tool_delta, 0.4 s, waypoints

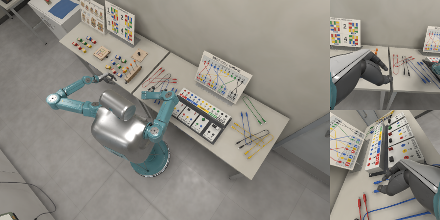R -170 1485 817, 51 40 76, 62 44 -65, 9, tips 15 30 124, 15 64 126, 6 44 74. L -607 1327 861, 67 71 -23, -33 0 -95, 9, tips 15 -29 125, 15 -64 126, 6 -44 75. Base. Camera 2387, -12 91 39, 99 13 0

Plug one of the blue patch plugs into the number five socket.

R468515534506501441500t500500500i499500500m500500500 L500500500500500500499t500500500i500500500m500500500
